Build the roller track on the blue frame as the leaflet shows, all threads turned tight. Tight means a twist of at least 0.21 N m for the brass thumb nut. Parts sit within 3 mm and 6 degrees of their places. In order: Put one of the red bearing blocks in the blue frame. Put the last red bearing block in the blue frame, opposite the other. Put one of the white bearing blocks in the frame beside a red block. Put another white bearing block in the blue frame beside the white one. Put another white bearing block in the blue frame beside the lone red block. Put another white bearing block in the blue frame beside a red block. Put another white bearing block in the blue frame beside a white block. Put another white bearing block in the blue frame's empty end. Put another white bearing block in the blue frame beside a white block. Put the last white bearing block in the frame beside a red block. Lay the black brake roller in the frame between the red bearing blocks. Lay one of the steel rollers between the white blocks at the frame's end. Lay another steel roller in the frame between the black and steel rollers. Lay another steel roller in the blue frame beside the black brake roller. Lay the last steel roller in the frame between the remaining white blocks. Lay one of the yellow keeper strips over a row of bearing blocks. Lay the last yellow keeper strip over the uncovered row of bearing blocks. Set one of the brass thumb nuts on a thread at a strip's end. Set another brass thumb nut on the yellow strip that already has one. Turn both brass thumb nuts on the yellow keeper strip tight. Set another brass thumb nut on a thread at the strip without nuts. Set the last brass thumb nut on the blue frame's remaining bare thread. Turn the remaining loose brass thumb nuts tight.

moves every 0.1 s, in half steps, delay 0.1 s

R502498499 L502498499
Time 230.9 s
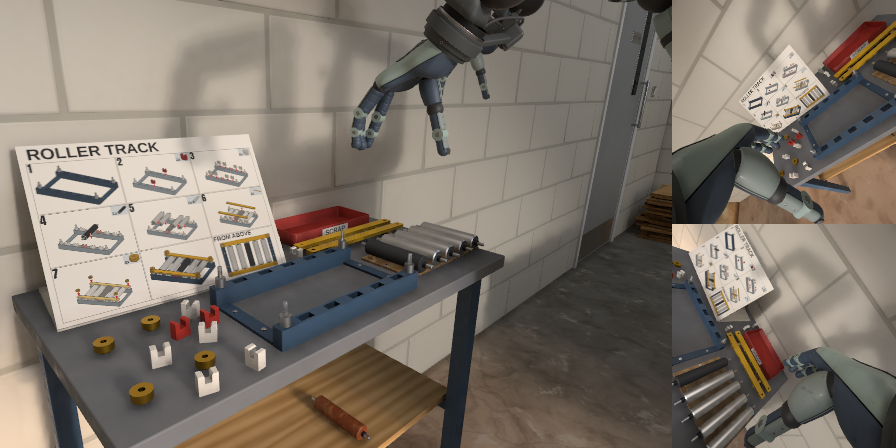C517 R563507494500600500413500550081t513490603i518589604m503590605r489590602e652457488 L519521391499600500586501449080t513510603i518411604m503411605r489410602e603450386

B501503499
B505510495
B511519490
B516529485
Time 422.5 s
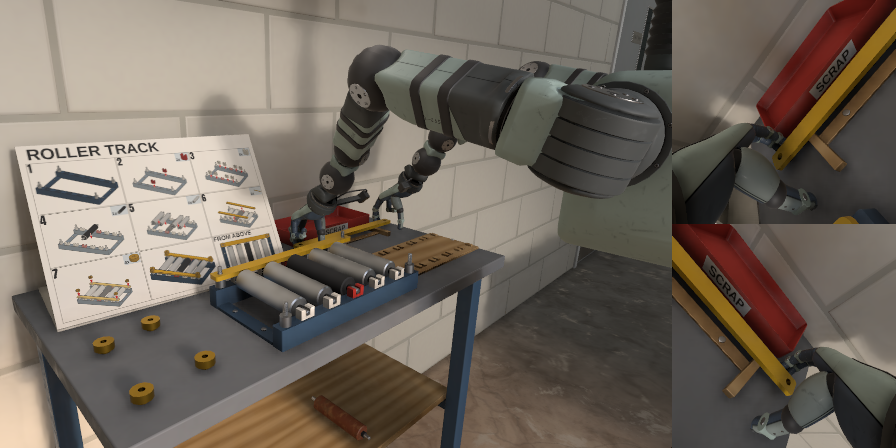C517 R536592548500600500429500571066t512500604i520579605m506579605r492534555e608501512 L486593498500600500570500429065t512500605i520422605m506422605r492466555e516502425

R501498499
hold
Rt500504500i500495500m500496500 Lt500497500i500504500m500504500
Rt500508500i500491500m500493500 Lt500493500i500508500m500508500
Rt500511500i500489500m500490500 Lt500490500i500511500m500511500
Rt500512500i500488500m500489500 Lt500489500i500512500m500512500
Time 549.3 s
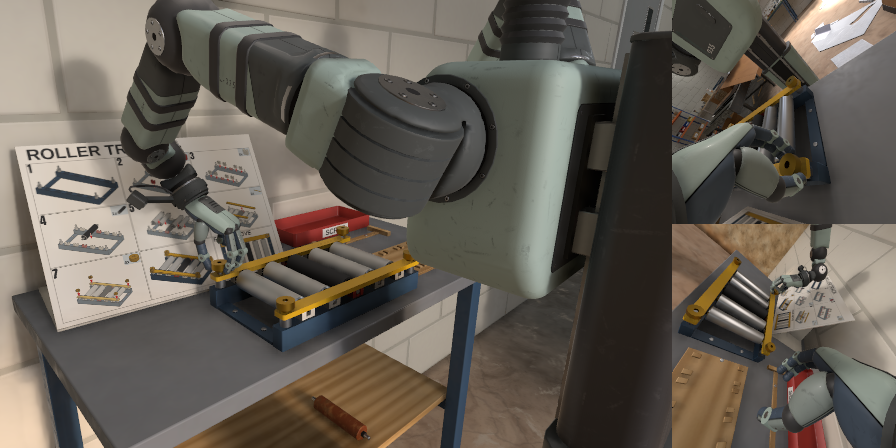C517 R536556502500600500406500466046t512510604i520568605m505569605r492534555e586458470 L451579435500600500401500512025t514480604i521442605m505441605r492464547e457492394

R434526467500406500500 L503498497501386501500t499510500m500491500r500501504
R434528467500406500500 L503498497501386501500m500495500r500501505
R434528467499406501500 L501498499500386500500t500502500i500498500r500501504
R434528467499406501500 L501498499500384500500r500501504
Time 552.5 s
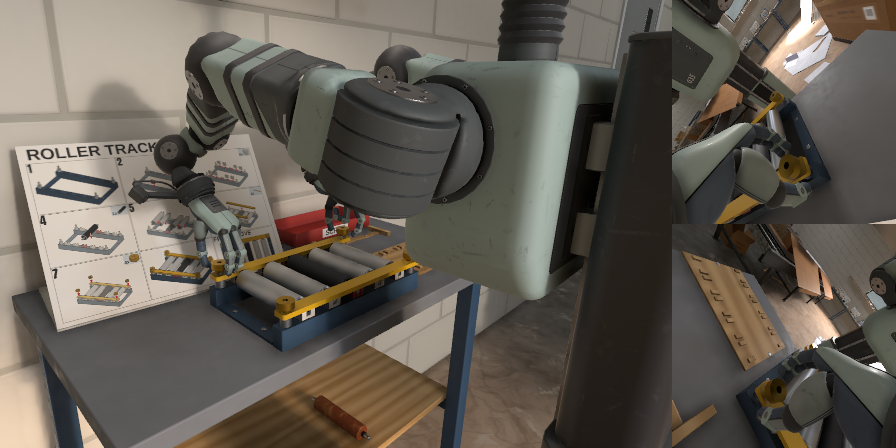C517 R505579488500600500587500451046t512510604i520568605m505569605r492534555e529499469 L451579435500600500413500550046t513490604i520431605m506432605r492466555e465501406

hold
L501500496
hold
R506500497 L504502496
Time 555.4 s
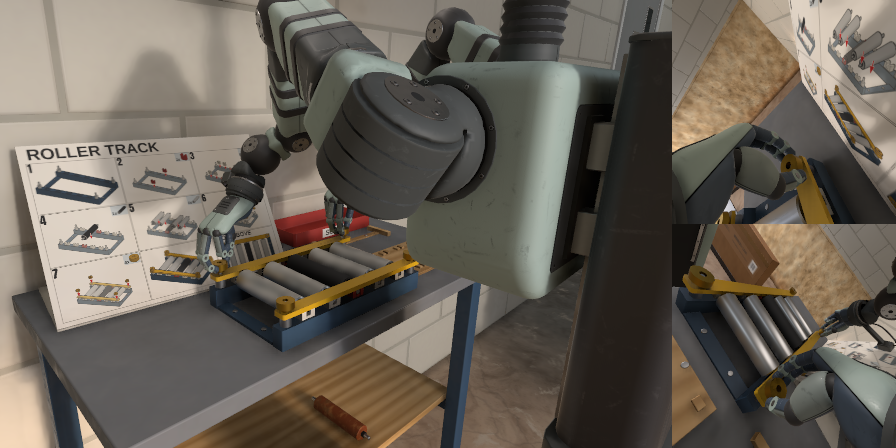C517 R504578488500600500428500431019t511523604i520555605m506555604r492534548e555478480 L451579436500600500573500568018t516476604i520446605m505445604r492466548e484482410

R501498493501624499500t506519494m499492497r500501499 L500500492500624500500t496482494m500507498r500499499
R501498493501624499500 L500500492499624499500i499507498
R501498493501620499500 L500500492500620497500t497478493i498509498m499509497
R503498494501612499500t505522492i498488496m500491496r500501499e465472448 L501500490501612499500t497477491i498510497m500510496r499499499
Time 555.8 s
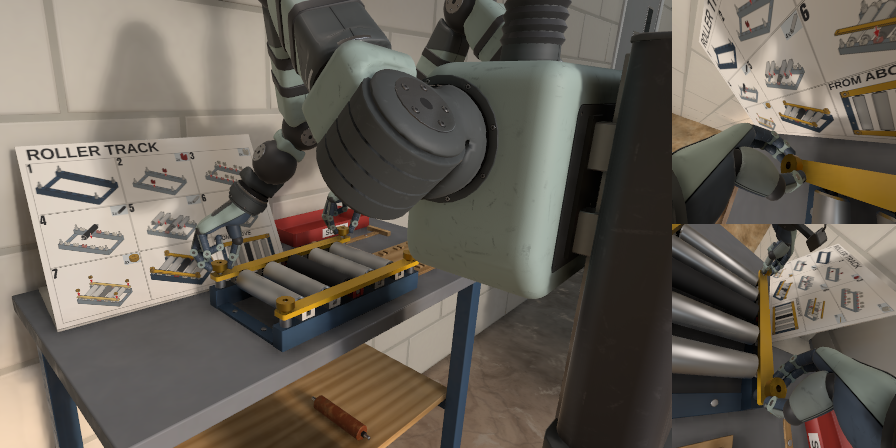C517 R504578488501600500400501502019t512523604i520555605m505555605r492535547e559470476 L452579436500600499600500497018t515477604i520446605m505445605r492465547e484473404

R501500493501604499500t505524491i498487496m500489496e463484458 L501500490501606499500t497477491
R500500494503598500500t505525490i498486495e466500474 L501502490500600500500t497478492e431486425
R501498496503594500500t505527489i498485495m499488495e462516487 L500502492501594499500t497479492e448490436
R501498496501592499500e451526487 L501500493501592499500
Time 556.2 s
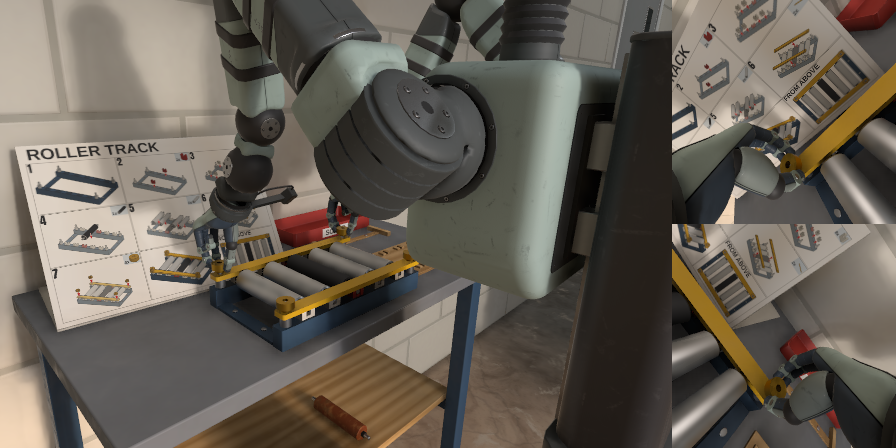C517 R505578488500600499434500575019t513524604i520556605m505555605r492536547e551467467 L452579435500600500565500424018t514475604i520445605m506443605r491464547e471467387

R500498497501592499500t505526490 L500500494501594499500
R500498497501594499500t504525490m500489496 L500500494501596499500
R499498499504602499500 L500500494501604499500m499513495
R500498500503614500500t503524491i498486496m500491497e441546472 L500500497501614499500
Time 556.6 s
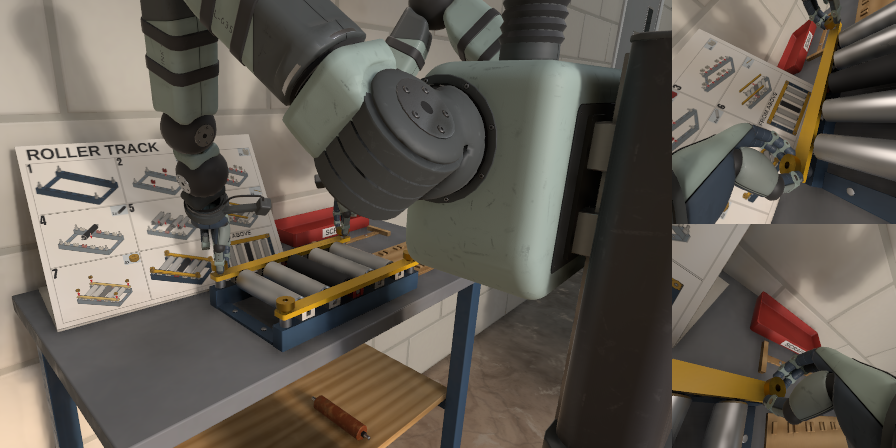C517 R505578487500600499487501599019t514524604i520556605m505554604r492536547e541470461 L452579435500600500511500401018t512475604i520446605m506443605r491464547e461469377

R500498500503622500500t503523492i498487496 L499498499501622499500
R500498503500624500500t503522492m500492497 L499498499501624499500
R501498501500622500500t503520493i498488496 L500498500500624500500
R503498503500622500500t503519493i498489496m500493497e458568491 L500498500500624500500
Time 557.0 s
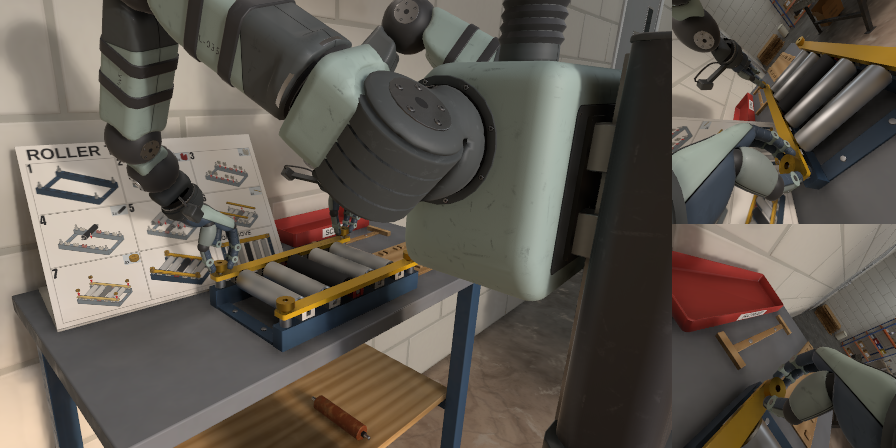C517 R504579487500600500575500566019t513523604i520555605m505554605r492536547e528484457 L451579434500600500424500435018t511475604i520446605m505443605r491464547e455480380

R503498503500624500500t503518494i498490497e459568484 L503498500501624499500t502479492
R504498501503624500500m500494498e469564491 L503498500501624499500
R503498500501622501500t504521493i499489497m500493497e484558513 L503498500500624500500
R504498501501620501500t504522492i499488496m500492497e504548538 L504498499500622500500
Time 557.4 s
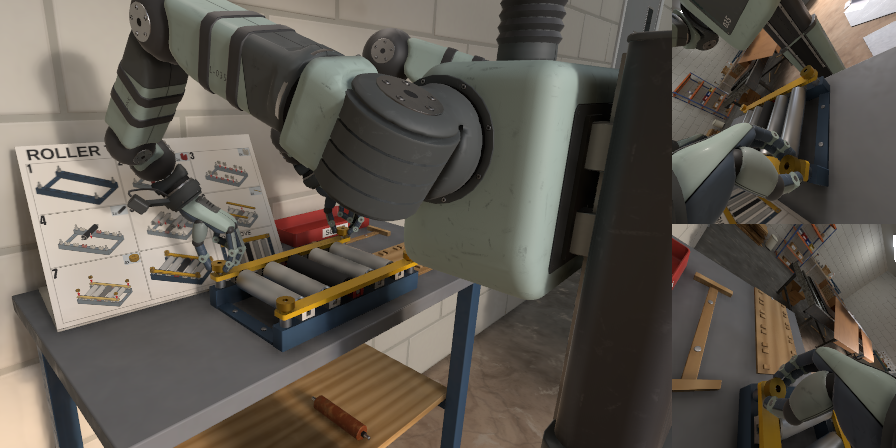C517 R504579487500600500600500493019t513523604i519555605m505554605r492536547e523493456 L451579435501600500400501508018t511476604i520446605m505443605r491464547e456489391

R504498501500622500500t503522492e527530564 L504498499500622500500
R506498500500622500500e555516592 L504498499500622500500
R507498501499592501500 L506496497500592500500e555524555
R506496500499544501500e531508542 L506496497500544500500
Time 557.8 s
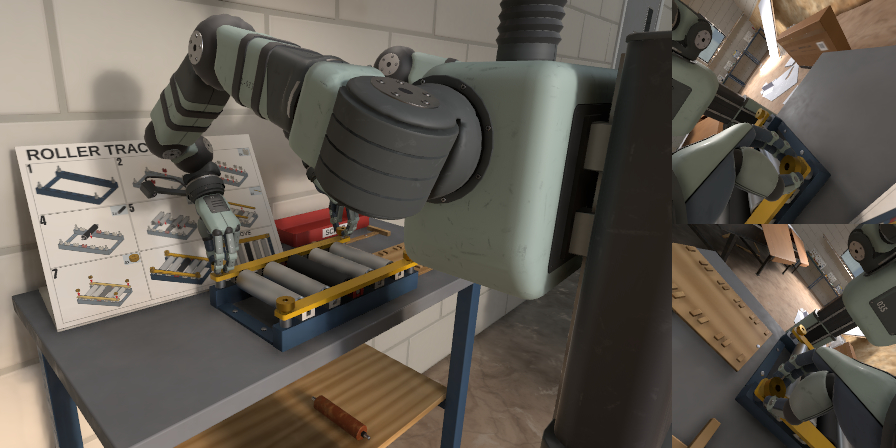C517 R504579487500600500560500420019t512523604i520555605m505555605r492536547e529499469 L451579435500600500442500581018t512476604i520447605m505444605r491464547e466496406

hold
Lt501479493i498508498m500510496
R506498497501500501500
hold
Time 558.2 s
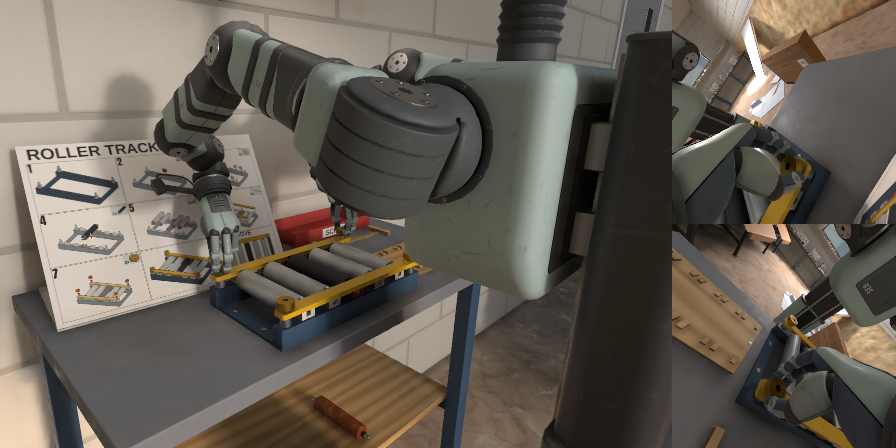C517 R504579487500600499551499414019t512524604i520555605m505555605r492536547e533499474 L451579435501600500451500587018t513477604i520447605m505445605r491464547e470497409

Lt501480493i499507497m499509496
Re487512490
Lt500481494i499506498
Rt504514496i498492498m500494498e484516487 L504498496500500500500t500488497i499504499m500506498
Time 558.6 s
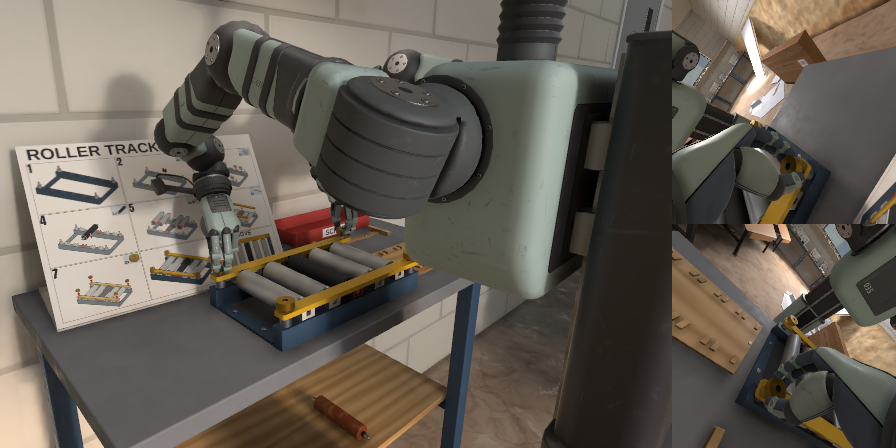C517 R504579487500600500551500414019t511524604i520555605m505555605r492536547e533500474 L451579435501600500451500587018t513477604i520447605m505445605r491464547e470497409

R506500497500502500500t501503499i500498499m500498499 L504498496500502500500t500497500i500501500m500501500
Rt500499500i500501500m500501500 L504500496t500501500i500499500m501500500
R504500499501496501500e499496496 L506500497501494501500m500499500
R504500499501476501500i500501500m500501500e489490483 L506500497501474501500i500499500m500499500
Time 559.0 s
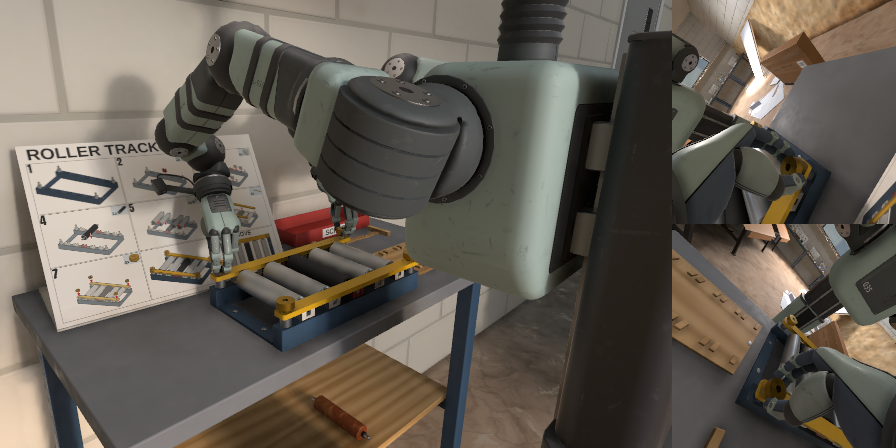C517 R504579487500600500551500414023t511521604i520557605m505556605r492536547e532501473 L451579435500600500451500587022t513480605i520446605m505444605r491464547e470497409

R504500499500436500500t500499500i500501500m500501500 L503500497500436500500t500500499i500499500m500498500
R503500497500402500500t500497500i500504500m500503500 L501500496500402500500t500502499i500496500m500496500
R500496494500388500500t501493500i500507500m500507500r500499503 L500500494500386500500t500506500i500491500m500493500r500501503
R501496496500384500500i500506500r500499504 L503498497500382500500t500506500i500491500r501502505
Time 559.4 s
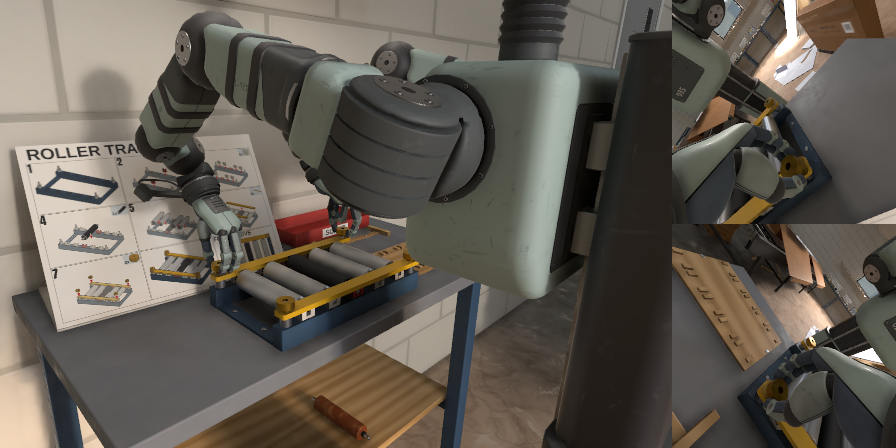C517 R504579488500600500587500450027t511520604i520559605m505559605r492536547e527497465 L451579435500600500415500552026t513481604i520443605m505441605r491464547e463496402

R504496499500384500500t501496500m501504500r500500505 L506498500500384500500t500504500i500495500r501502506
R506498500499386501500r500499505e499456450 L506496500500384503500t500501500r500501505
R506500500499386501500r500499504e514458483 L504498499500384503500r500501504
R504500499500384500500r500499503e527462516 L503498500500386500500
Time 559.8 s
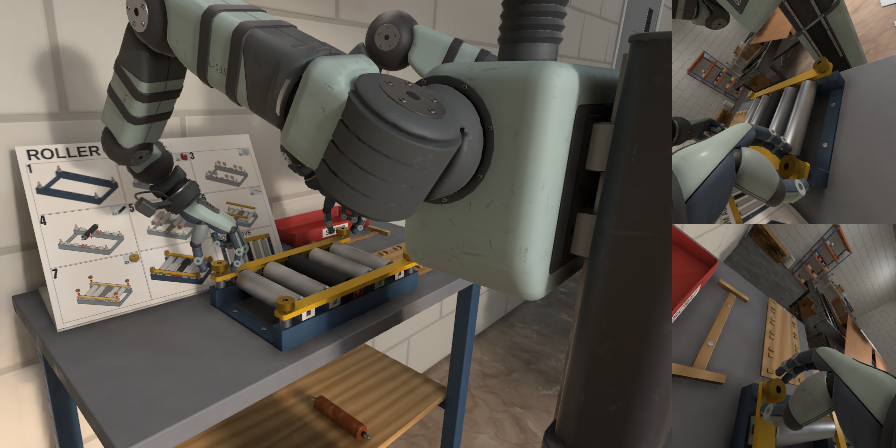C517 R504579487500600499591500541037t512515604i520564605m506564606r492535553e525485451 L451579434500600500409500460037t513486604i520436605m505436605r491466554e455484386

R503498500501384501500r500499502e534458526 L501498501500386500500
R500498500501384501500 L503498503500384503500
R500498500499384501500 L504498501500384503500
R501500499499386501500 L503498500500386503500
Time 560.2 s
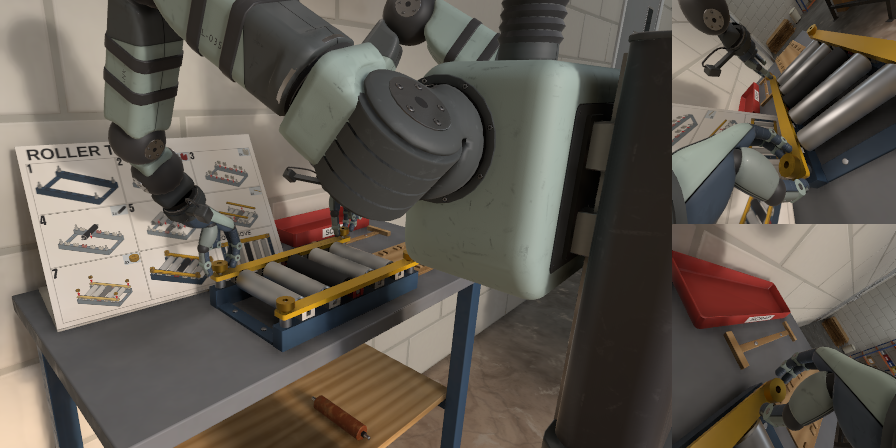C517 R504579487501600500539500592037t512515604i520564605m506564606r492534555e530477454 L451579435500600499460500409036t513486604i520436605m505436605r492467555e456476378

R503500500499390501500 L501498499500390503500
R503500500499394501500 L501498501500394503500
R501500501499398501500 L500500503500396503500e554480554
R503500500500402503500e569484558 L501500501499402501500e535498550
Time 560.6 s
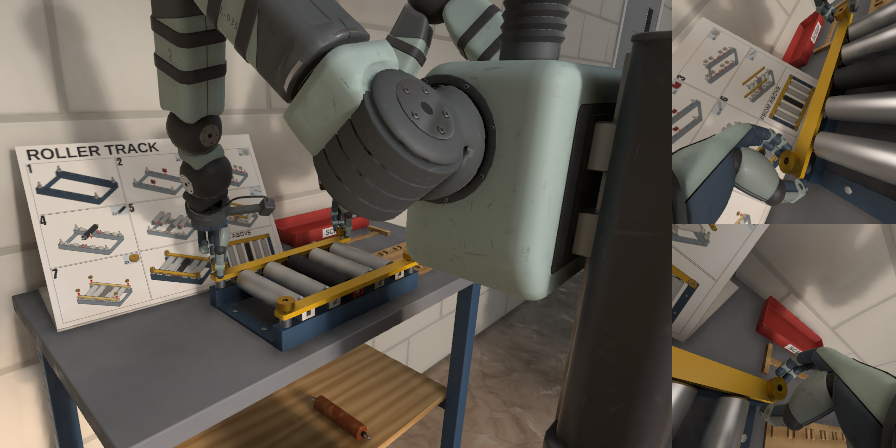C517 R504579487501600499453501588037t512515604i520564605m506564606r492534555e544468461 L451580434500600499545499411036t513486604i520436605m505436605r492467555e466468382

R503498500500406503500e561488547 L501498501500406503500e525512551
R500496500500408503500 L499496501500408503500
R499498499499408501500 L499498501500406503500
R501500501499402501500 L501498501500400503500
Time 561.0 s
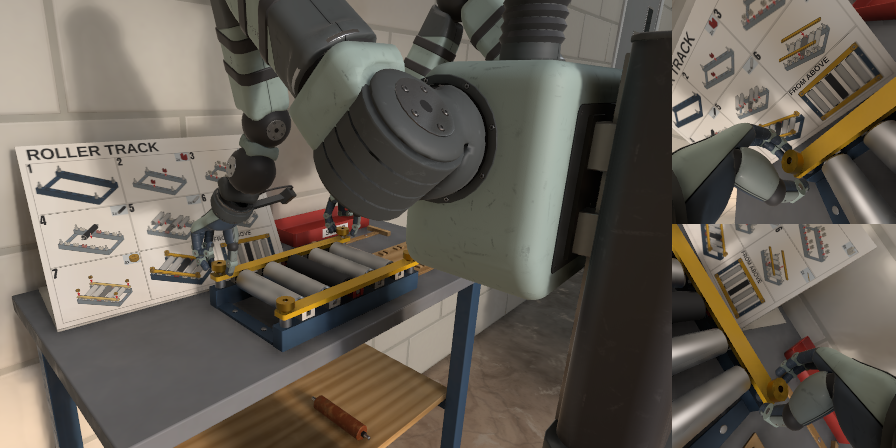C517 R504579487500600500412500547037t512515604i520564605m506564606r492534555e554466469 L451579434500600500587500451036t513486604i520436605m505436605r492467555e472469391

R501500501499394501500 L503500503499392501500
R500498500499388501500 L501500501500386500500e527546555
R499498499500384500500 L500500497500384500500
R499498499500382500500 L499500496500384500500
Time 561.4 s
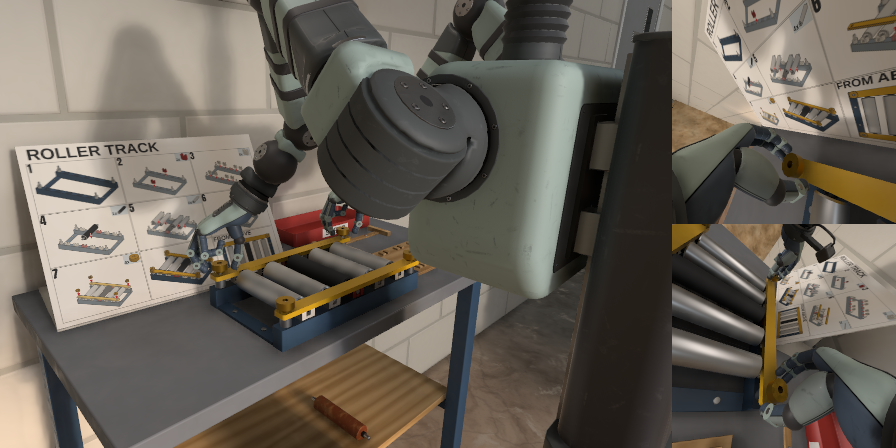C517 R504579487500600500407500462037t512515604i520564605m506564606r492534555e563474482 L451579435500600500593500537036t513486604i520436605m505436605r492467555e482478406

R499500499500382500500 L500500497499384501500
R501500499500384500500 L501500499499384501500
R503500497499384501500 L504500499500384500500e510572538
R503498497500384500500 L503500497500384500500e513566530
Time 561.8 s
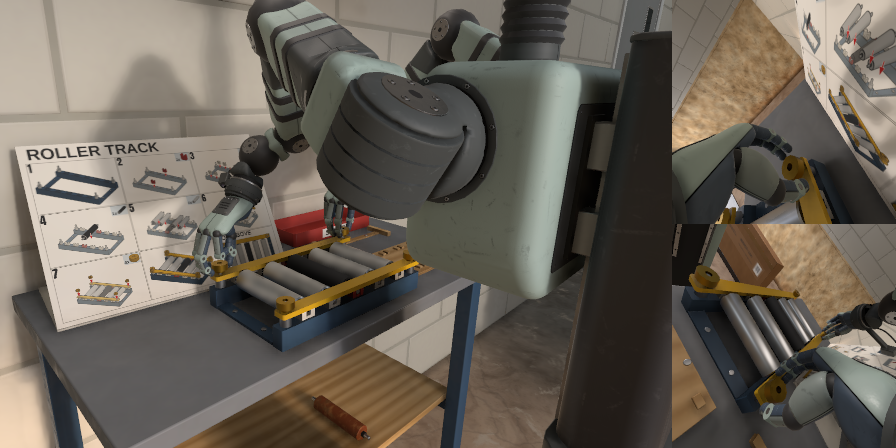C517 R504579488499600500468500405037t512515604i520564605m506564606r492534555e552484483 L451579435500600500533500594036t513486604i520436605m505436605r492467555e483491414

R503498497500384500500 L503498497501384501500e501556521
R501498496500384500500 L503498497500384500500e475546503
R501498496500386500500 L501500496500386500500e448534484
R500498497501386499500 L500500494500386500500e425522465
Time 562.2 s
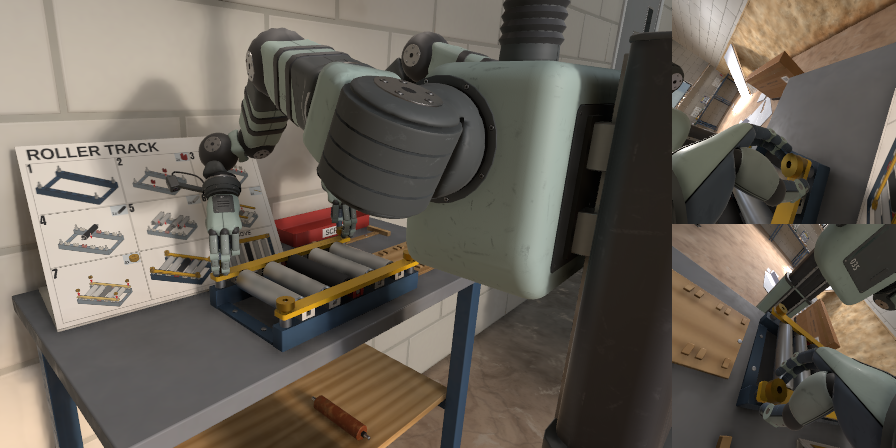C517 R504579488499600500550500413037t512515604i520564605m506564606r492534555e538493477 L451579435500600500452500587036t513486604i520436605m505436605r492467555e478500415

R501498496501390499500e432534440 L501500493500390500500e405512442
R501498496501428499500 L501498493501426499500
R501498496500470500500 L503496494501470499500
hold
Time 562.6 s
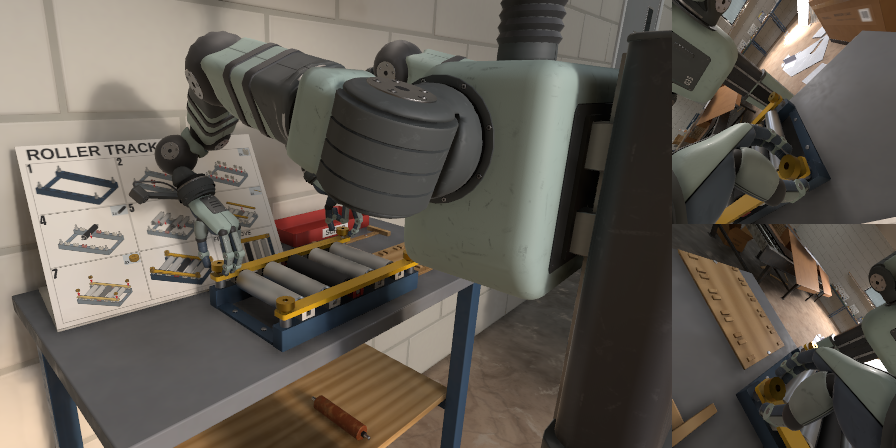C517 R503578487500600500587500451037t512515604i520564605m506564606r492534555e528497467 L451579434500600500413500550036t513486604i520436605m505436605r492467555e464501406

hold
R506500500500502500500
hold
R503500497t501503501i499497500m500496500 L503500497t500497500i500502500m500503500
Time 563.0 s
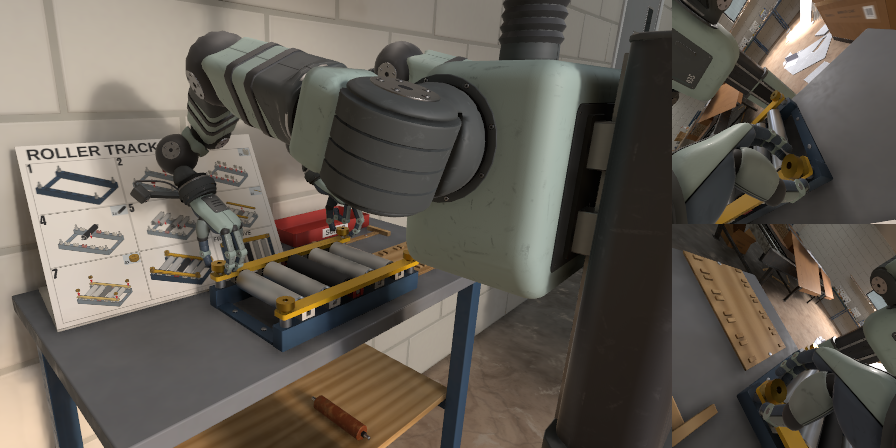C517 R504579488500600500587500451037t512515604i520564605m506564606r492534555e529497468 L451579435500600500413500550036t513486604i520436605m505436605r492467555e464501406

R506502500500504500500t501506501i499493500m500493500 L507498501500502500500t500494500i500506500m500506500
R507502501500506500500t500509500i500490500m500493500 L508498503500504500500t500490500i500509500m500510500
Rt500505500i500495500m500494500 L507498501500506500500t500494500i500504500m500505500
R504500499500506500500t500505500i500495500m500495500 L504500499500508500500i500504500m500505500
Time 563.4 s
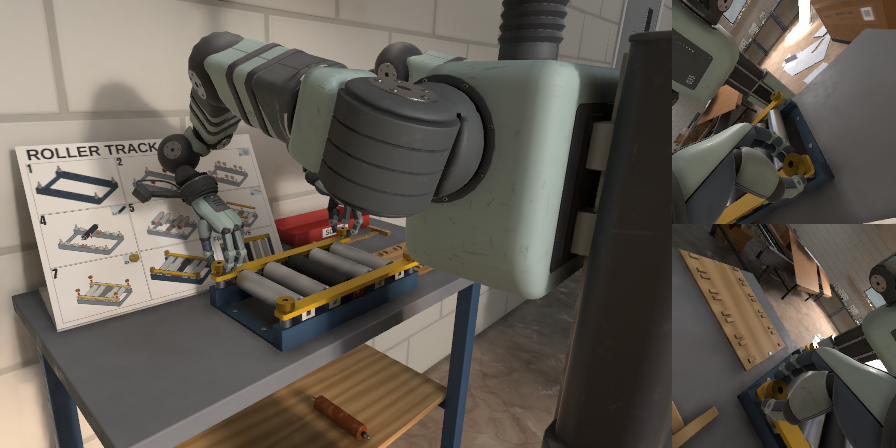C517 R505579488500600500586500449023t512521605i520556605m506557606r492534555e529497469 L452579436500600500415500552022t513479604i520443605m505444605r492467555e466501407

R503498497500514500500t501506499m500497499 L503498497500512500500t500496499m500502499
R503498497500536500500t502520493i499491497m499491496r500500498 L501498496500534500500t501481494i499509497m500509496r500499499
R503500497500572500500t504532485i498486494m499485492 L503500497500574500500t503469486i498516494m499514493r500500497
R503500497500602500500t503529488i498487495m499486493r500500497 L504498496501602501500t504466483i498519493m499516492
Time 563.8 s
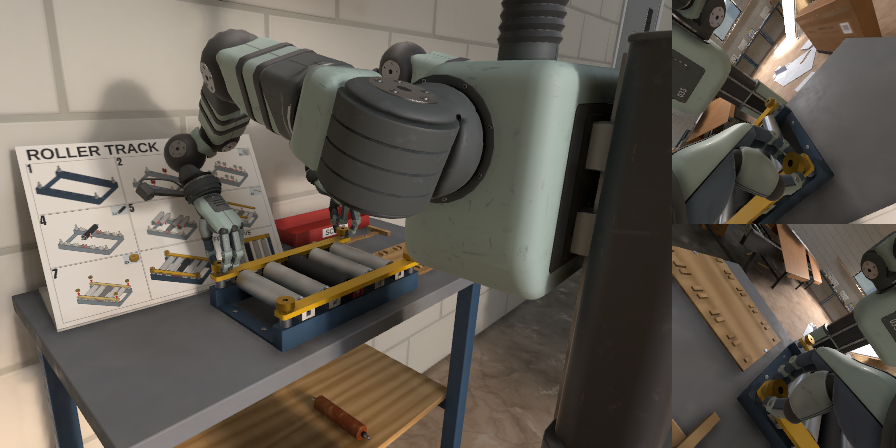C517 R505579488500600500568500427018t513524604i520553605m505556605r492534554e534496474 L452579436501600500433501574018t513476604i520444605m505447604r492466554e472499411

R504498496501614501500t502519493i499492497m499490496 L504498496501612501500t504467484i498520493m500516493r500500498
R503496494501614499500m499489496r500500498 L501498496500604500500r500500498
R501498496501614499500t502520492i498491497m499488495r500500498 L499498496500566500500t504470486m500514494r500500498
R500498497500594500500t503522492r500500498 L497498497t503473488i495516494m498513494r500500498
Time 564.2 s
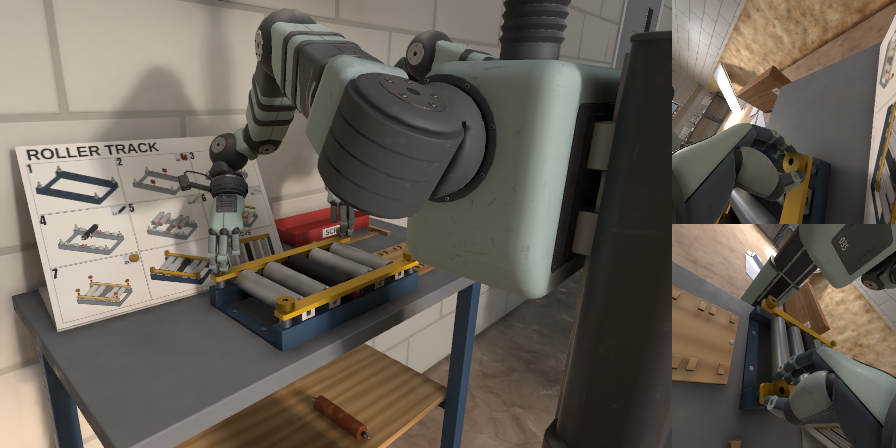C517 R505579488500600500492500400018t512524604i520553604m505556605r492534551e547488482 L453579436500600499495501600016t513475604i523445605m506447605r492466551e486492416

R499498499500550500500t503523491i498491497m500487495r500500498 Lt503478492i495513496m498510496r500500498
Rt503520493i499492497m500488495r500500498 Lt503482494i496511497m500508497r500499498
R500498500501502501500t502515495i499494498m500491496r500500498 Lt503484495i498510497m500507497r500499498
Rt501517494i499493498m500490496r500501498 Lt503486496m500506497
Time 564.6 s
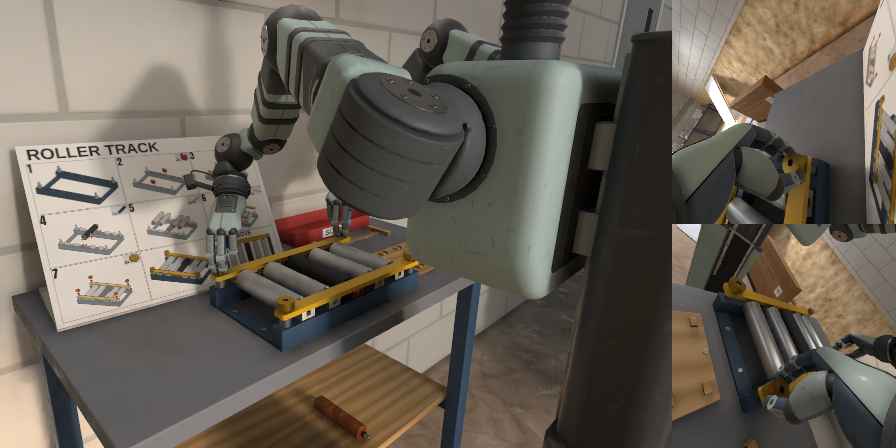C517 R505579488500600500470500405018t513524604i520554605m505556605r492534549e551486483 L452579436500600500497500600018t512476604i520444605m504447605r492466549e486492416

Rt502520493i499491497m500488495 Lt503487496i499510497r500499499
Rt501511497i499495499m500493498 L500498497500500500500t502492498i499505499m500503499
R499498499500502500500t500501500i500499500m500499500r500499501 L500498497500502500500t500499500i500501500m500501500r500500501
Rt500499500i500501500m499500500 L500498497500500500500t499500500i500499500m500499500r500501501
R501498499501494499500t500499500m500501500 L501500499500494500500t500500499i500499500
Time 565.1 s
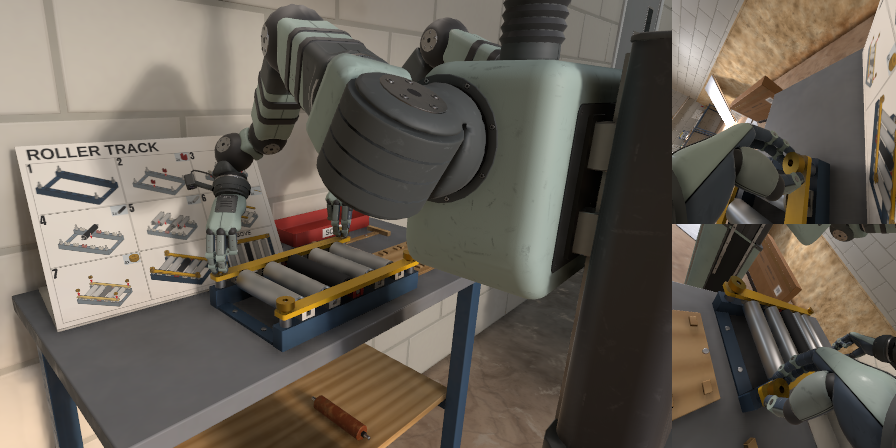C517 R505579488500600500469500405020t513524604i520554605m505557605r492534548e551485483 L452579436500600499498501600019t512477604i520443605m504447605r492465548e486491416

R501498499503468500500t500499500i500501500 L500500500500474500500t500500499i500499500m500499500
R500500497501424501500t500499500m500501500 L500500497501444501500t500501500i500499500m500499500
R500500497500392500500t500496500i499504500m500504500 L500500497501420501500t500505500i499496500m500496500
R499500499500380500500t500493500i499508500m500507499r500500503 L500500497500410500500t501508501i499492500m500491500r500500503
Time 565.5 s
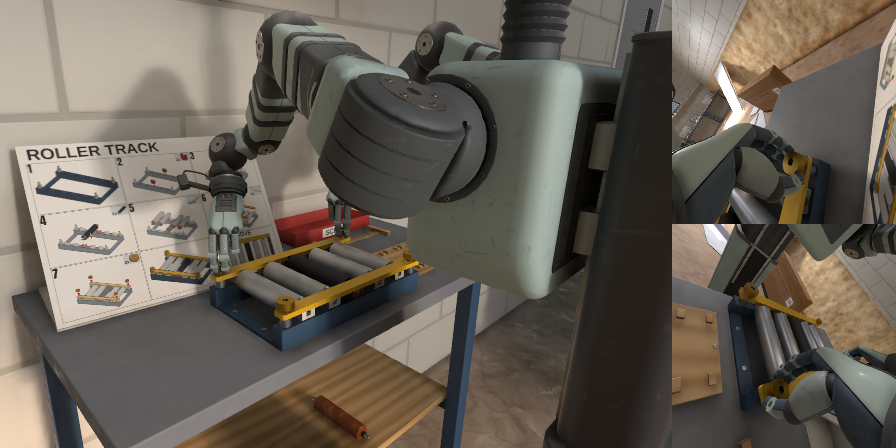C517 R505579488499600500505500400024t513522604i520556605m505559606r492533549e543491481 L452579436500600500470500596023t512478604i520441606m504444605r492466549e480496414

R500498497500378500500t500493500i499508500r500500504 L501500496500410500500i499492499m501492500r500500505
R501498496500378500500t500496500i500504500m500502500r500500505 L503500494500412500500i500497499m501495500r500501505e431524462
R503498494500402500500m500499500r500500504 L503498494501428499500t500501500i500501500r500500504
R503498494501448499500 L501498496501462499500i501503500r500500502
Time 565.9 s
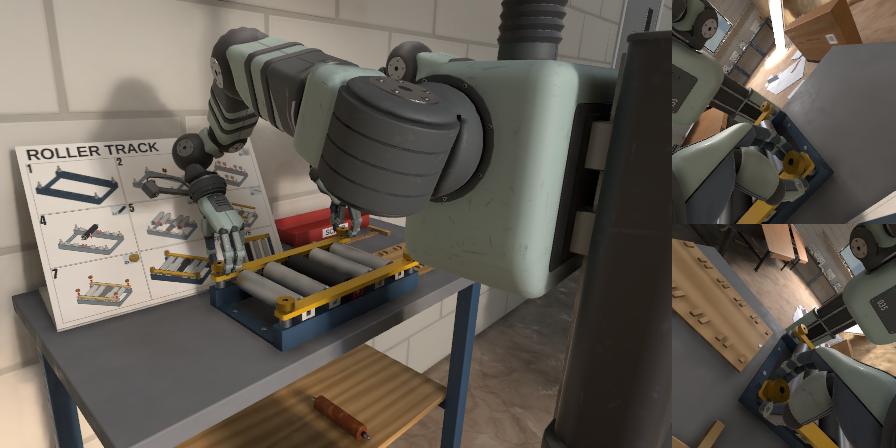C517 R505579488499600500580500440037t513515604i520564605m505565605r492533553e530498470 L452579436500600500419500558037t513485604i519434605m505436605r492466554e466500407

L503498497
R506500503500500500500 Li500501500
hold
Rr500500501
